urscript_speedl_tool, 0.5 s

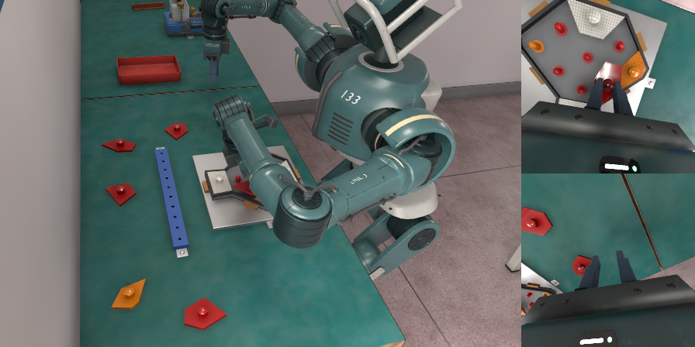R -86 654 1220, 0 100 0, 6 0 100, 30. L 41 705 807, 29 95 9, 31 -1 -95, 18. Base. Camera 762, 5 64 76, 100 -8 0

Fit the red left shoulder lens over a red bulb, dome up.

speedl(in_tool([0.000, 0.000, 0.000, 0.00, 0.00, 0.00]), a=5) # right
rq_move(185) # right
speedl(in_tool([-0.006, 0.000, 0.019, 0.00, 0.00, 0.00]), a=5) # left
rq_move(254) # left
set_base([0.000, 0.000, 0.000])
